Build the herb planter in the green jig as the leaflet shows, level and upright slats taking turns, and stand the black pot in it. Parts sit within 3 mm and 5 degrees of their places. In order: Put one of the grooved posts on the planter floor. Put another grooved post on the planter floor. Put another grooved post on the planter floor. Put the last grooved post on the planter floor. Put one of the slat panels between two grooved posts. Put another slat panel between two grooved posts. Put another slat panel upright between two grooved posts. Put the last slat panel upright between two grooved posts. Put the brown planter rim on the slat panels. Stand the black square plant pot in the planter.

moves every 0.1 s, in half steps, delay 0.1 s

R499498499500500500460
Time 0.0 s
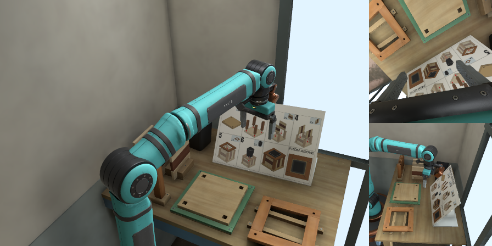C534 R550681500500600500431500572110

R489498497500500500460
R474500495500498500460
R445500488500496500470
R413500483500492500500
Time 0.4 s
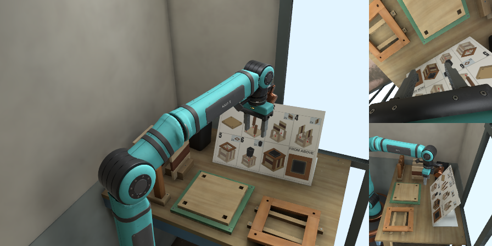C534 R546681499500600500430500571048

R390500478500488500500
R379500474500486500500
R378502473500486500500
R380502474501488501500
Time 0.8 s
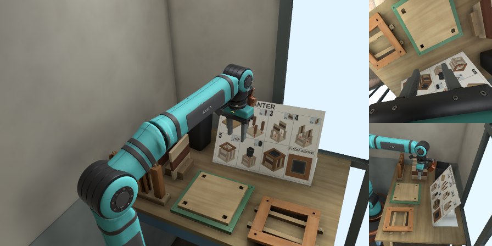C534 R526681495500600500424501566048

R398502480501490502500
R423500486501494502500
R455500492
hold
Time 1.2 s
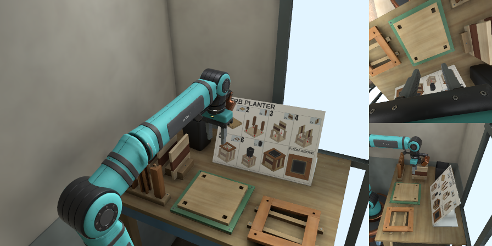C534 R511682492500600500421500562048

hold
R498498497
hold
hold
hold
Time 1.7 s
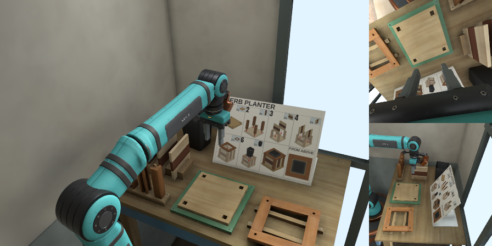C534 R510682492500600500422500562048

hold
R499496498
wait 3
E497497
E481480
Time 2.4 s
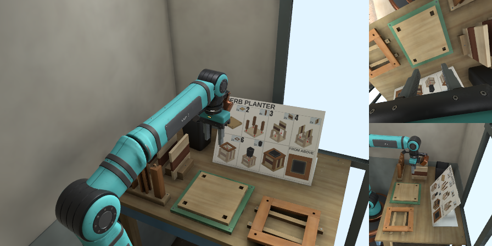C534 R510682492500600500422500562048

E458456
E441438
E443440
hold
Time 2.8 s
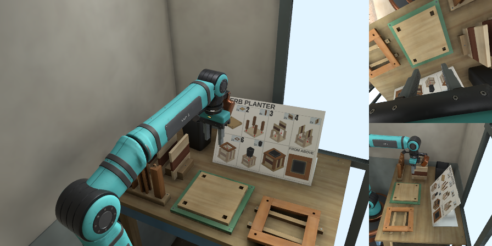C534 R510682492500600500422500562048

hold
hold
hold
hold
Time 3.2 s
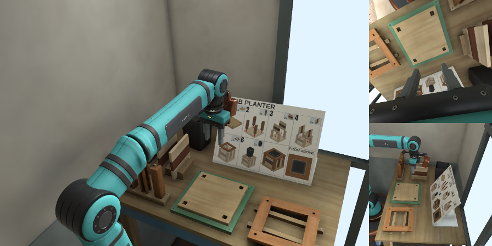C534 R510682492500600500422500562048

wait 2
R483498495
R465500492500498500500
R433502486500496500500
R410506482500494500500
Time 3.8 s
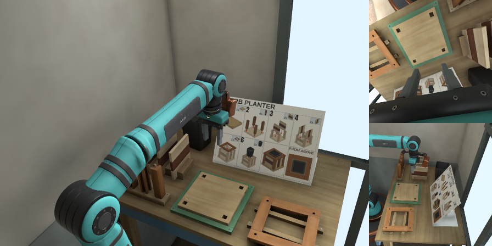C534 R506682491500600500421500562048

R390508479500492500500
R383508478500490500500
R380508479500488500500
R380510480501488502500
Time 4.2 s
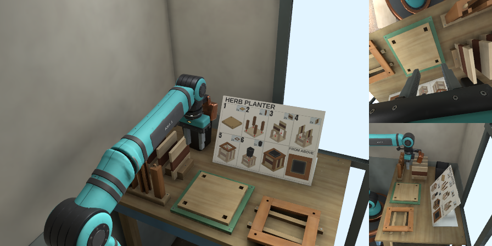C534 R487684488501600500418501557048

R380516477501488502500
R382522477501490502500
R387532479501490502500
R401542483501492502500
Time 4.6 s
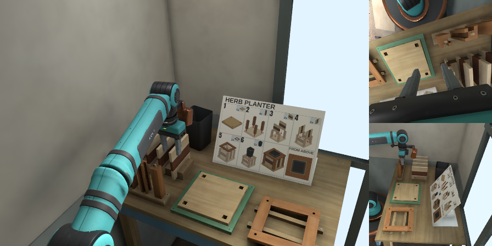C534 R466687484501600500414501551048

R430544488501494502500
R461538492
R485522497
hold
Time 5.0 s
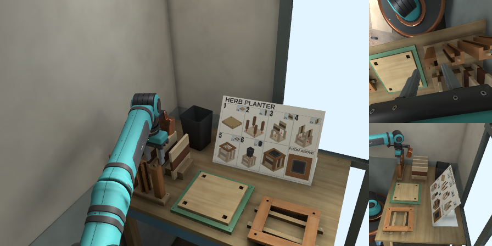C534 R455695482501600500412500548048

hold
hold
R500522500
R500546500
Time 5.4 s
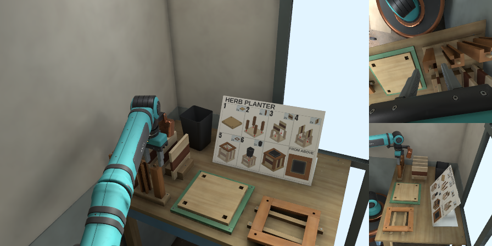C534 R454696482500600500412500548048

R500578500
R498592501
R497582499
R497558499
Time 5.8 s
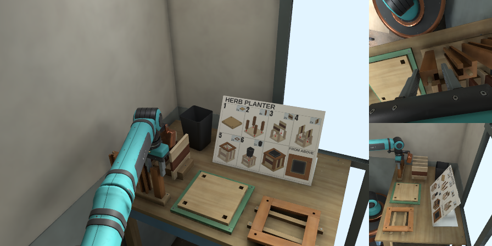C534 R454711482500600500412500548048

R499528498
hold
hold
R499498498500500500460
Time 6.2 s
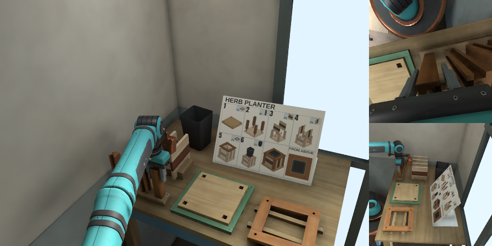C534 R454715482500600500412500548048

R499498498500500500460
R498500501500500500460
R498500501500500500490
R498498501500500500490
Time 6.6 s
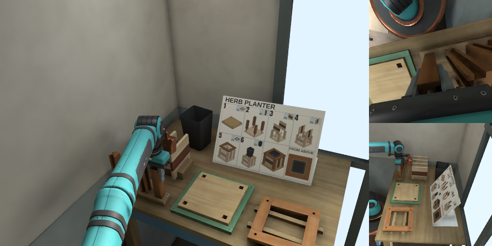C534 R454715482500600500412500548032

R499488498500500500490
R499474498
R499456498
R500442500
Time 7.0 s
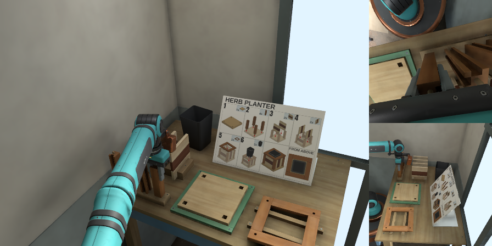C534 R454711482500600500412500548032

R505438497500510500500
R514442492500522500500
R518458487500536500500
R519470488500542500500
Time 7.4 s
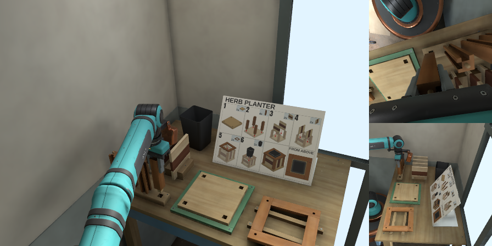C534 R457701481500600500419499558032

R519482489499546498500
R522486489499546498500
R523490486499546499500
R523494486500546500500
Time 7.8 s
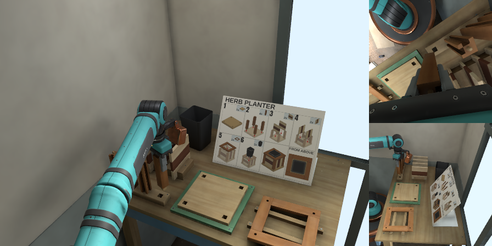C534 R461699479500600500439500579032

R524496486500546500500
R524498485501546498500
R524498486501546498500
R525498485501546498500
